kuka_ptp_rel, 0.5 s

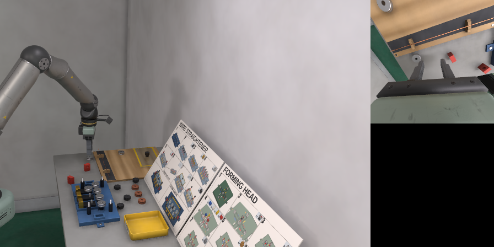R joints 28 34 14 101 -11 47 57, 542 -156 61, -1 0 -100, -91 -42 1, 43. Torso joints 521. Base. Camera -945 -993 807, 91 25 -33, 29 -96 7

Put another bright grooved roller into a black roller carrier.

PTP_REL {A1 -5.36, A2 6.28, A3 -1.68, A4 -7.24, A5 -0.12, A6 0.81, A7 5.88}
